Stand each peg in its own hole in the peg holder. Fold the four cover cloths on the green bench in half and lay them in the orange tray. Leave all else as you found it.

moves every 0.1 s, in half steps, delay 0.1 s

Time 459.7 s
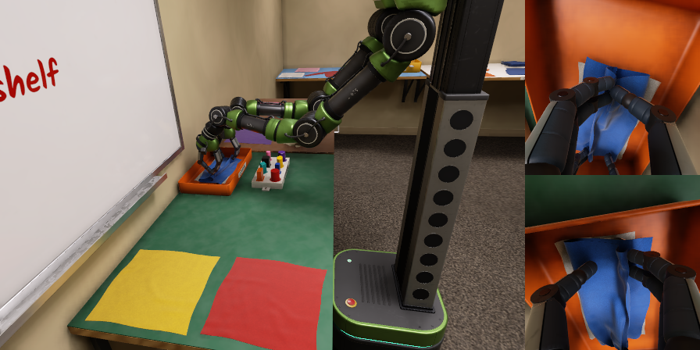C527 R454648587501600500597499474038t500472646i512526647m488527646e558592581 L442642539500600500401500514000t500506643i512494645m488493645e538590500

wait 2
L502502500
L502508500
L502514500
L504516499
L500516500
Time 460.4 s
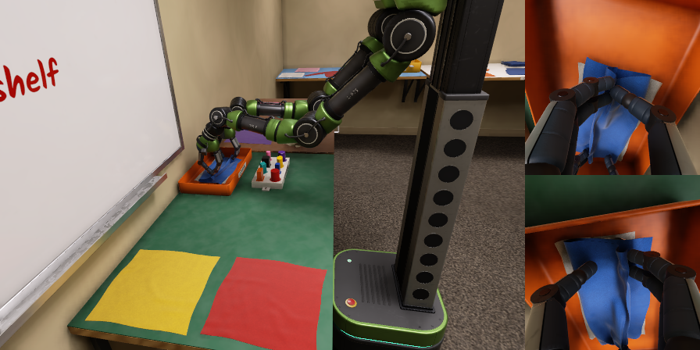C527 R454647587501600500597499474038t500472646i512526647m488527646e558592581 L442643539500600500401500514000t500506643i512494645m488493645e538590500

L496514501500500502500
L490508502501500504500
L486504503
L484504503501500506500
L482504504
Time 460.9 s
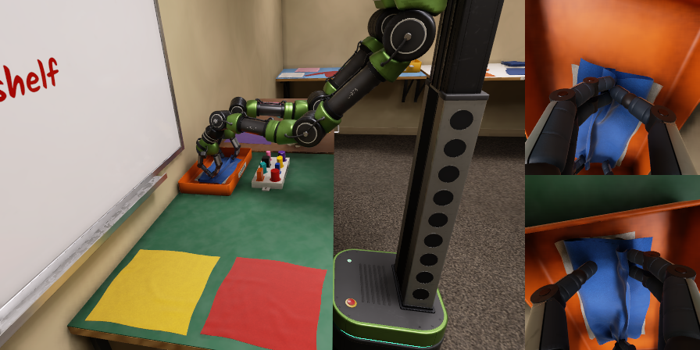C527 R454648587501600500597499474038t500472646i512526647m488527646e558592581 L441646540499600500401499514000t500506643i512494645m488493645e538589500

L484502503501500506500
L482500504501500506500
L482498504502500508500
L482498502502500508500
L482498502502500508500
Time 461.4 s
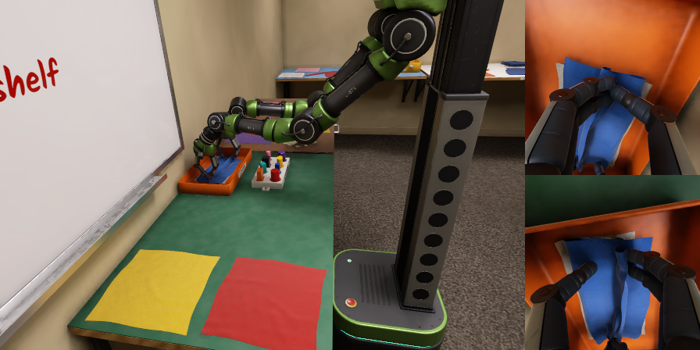C527 R454648587501600500597499474038t500472646i512526647m488527646e558592581 L437647541495600501401495514000t500506643i512494645m488493645e535587501

L484498501502500508500
L486498503
L490498502501500506500
L494498501
hold
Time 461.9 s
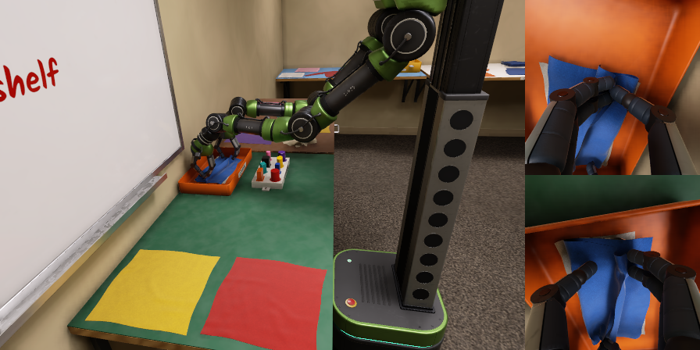C527 R454648587501600500597499474038t500472646i512526647m488527646e558592581 L433647541491600502401491514000t500506643i512494645m488493645e534586501

hold
hold
L504494499500500498500
L506490499
L510482498499500496500
R504498501 L514480499499500494500
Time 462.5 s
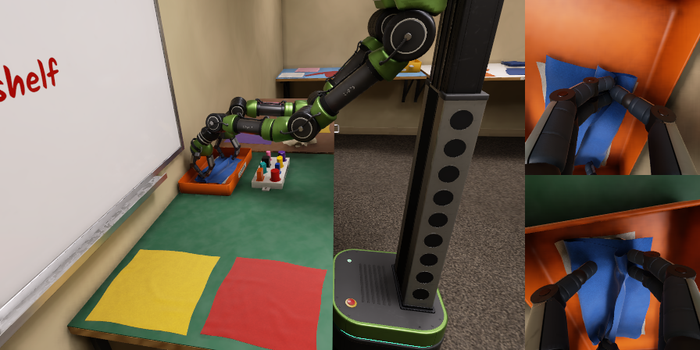C527 R454648587501600500597499474038t500472646i512526647m488527646e558592581 L433646541490600502401490514000t500506643i512494645m488493645e534585501

L522482497498500492500
L528486496498500492500
L533494493498500492500
R502498500500498502500 L537498492498500492500
L539500492498500492500
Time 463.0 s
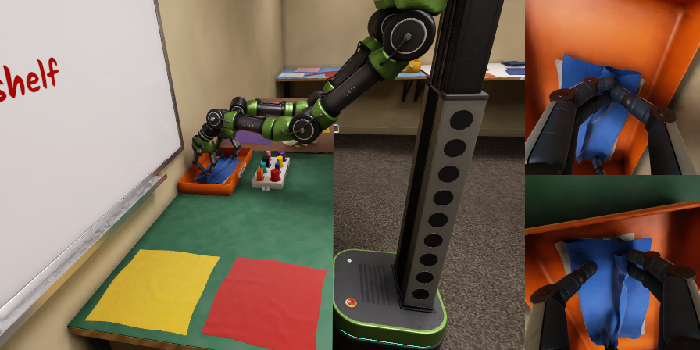C527 R454648587501600500597499474038t500472646i512526647m488527646e558593581 L437643541495600501401495514000t500506643i512494645m488493645e536587501

L540500494499500494500
L540502494499500494500
L536502494
L531504493499500496500
L527506494
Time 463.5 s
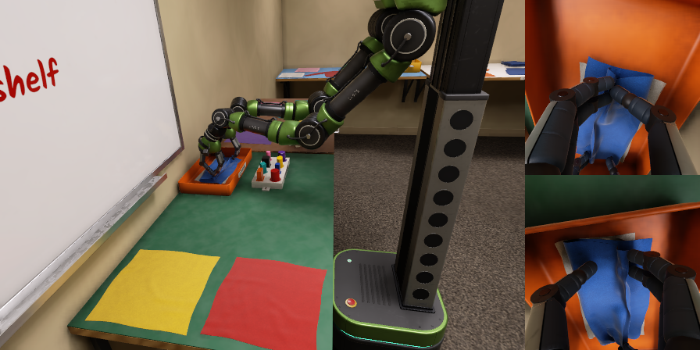C527 R454647587500600500597500475038t500472646i512526647m488527646e558593581 L444644539499600500401499514000t500506643i512494645m488493645e540592499

R502498502 L523508495
L518510496500500498500
R504500501 L510510498
L504512499
R504502499 L500512500
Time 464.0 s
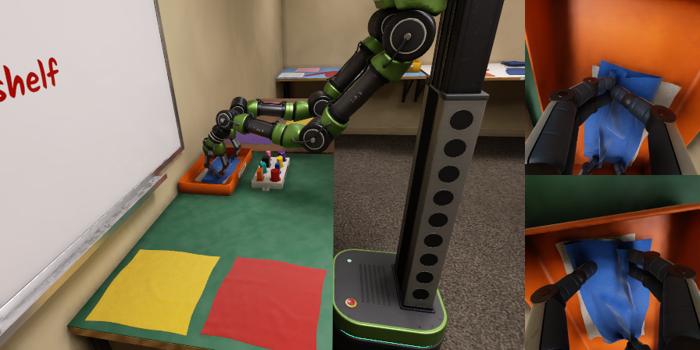C527 R454648587500600500597500475038t500472646i512526647m488527646e558593581 L448646539501600500401501514000t500506643i512494645m488493645e543594498

R502502500 L496510501
R502504500 L492510502
R502504500500500498500 L490508502
L492506500
R502502500 L494504499
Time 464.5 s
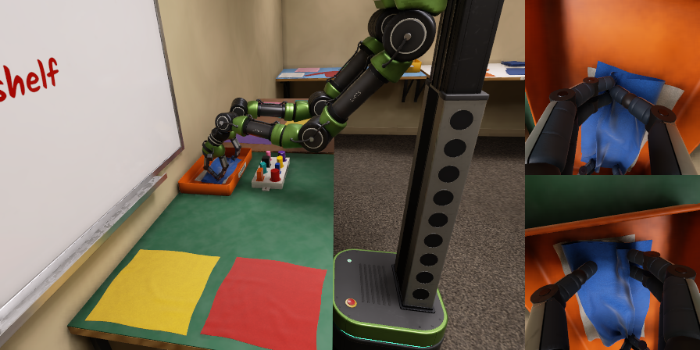C527 R455649587500600500597500475038t500472646i512526647m488527646e559593581 L447649539501600499401501514000t500506643i512494645m488493645e542593498

hold
hold
L502500500
hold
hold
hold
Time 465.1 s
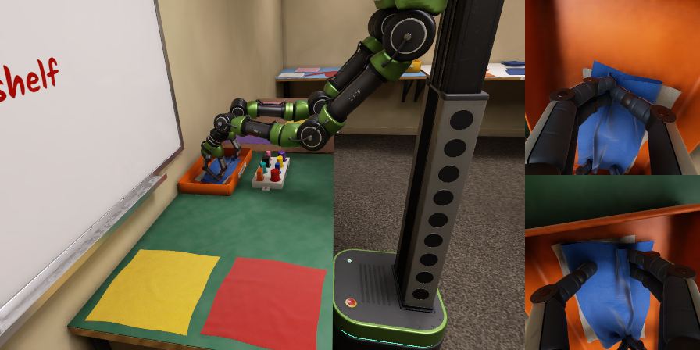C527 R455649587501600500597499475038t500472646i512526647m488527646e558593581 L446649539501600499401501514000t500506643i512494645m488493645e541592499

R504502499 L502502500
R504504499
R504506499 L502504500
R502506500
R502506500
R502506500
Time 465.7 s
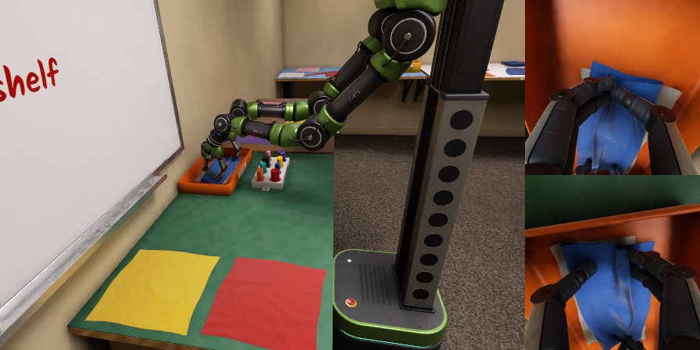C527 R455650587501600500597499475038t500472646i512526647m488527646e558593581 L446650539501600499401501514000t500506643i512494645m488493645e541592499

Ri500501500 L504502499
L502504500
L502504500
hold
hold
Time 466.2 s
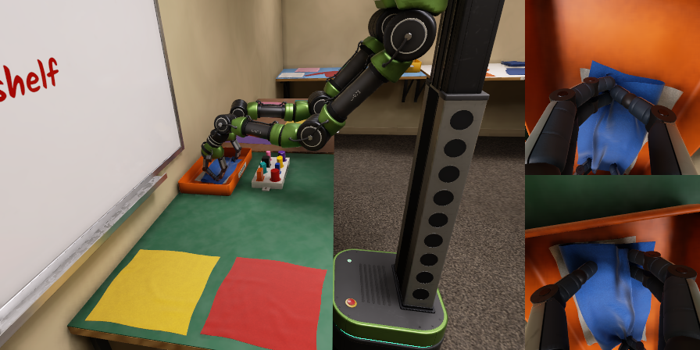C527 R455650587501600500597499475038t500472646i512527646m488527646e558593581 L446650539501600499401501514000t500506643i512494645m488494645e541592499

Rt500498500i500503501m500502501 L502500500t500499500i500501500m500501500
Rt500497500 L500496500t500503501i500497501m500497500
R504504499t500495500i500506501m500505501 Lt500510502i500491502m500491501
Rt500495500i500506500 L498494498t500511502i500489502m500490501
R505506497t500494500i500508500m500507500 L498496498t500510501i500490501m500491501
Rm500507500 L496494501t500506501m500494501
R508504498t500495500i500507500m500509500 Lt500505500i500495500m500495500
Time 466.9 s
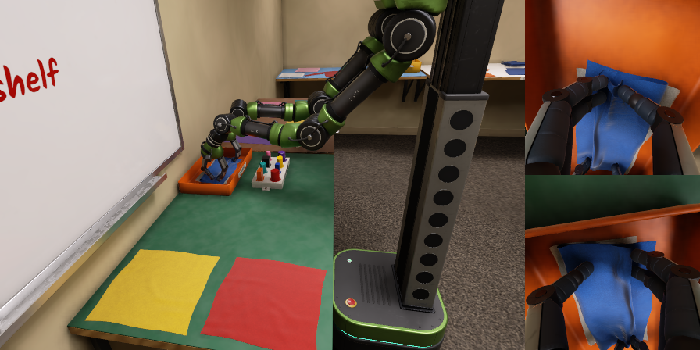C527 R455650587501600500597499475047t500467645i512532647m488529647e558593581 L446650539501600499401501514015t500517645i512485647m488485646e541592499

Rm500508501 L496496501
Rt500494500i500505500m500508500 L496498501t500504500i500495500m500496500
Rm500506500 Li500497500
R506504499t500493500i500505500m500507500 L498498500t500504500i500496500m500496500
Ri500504500 L498498500
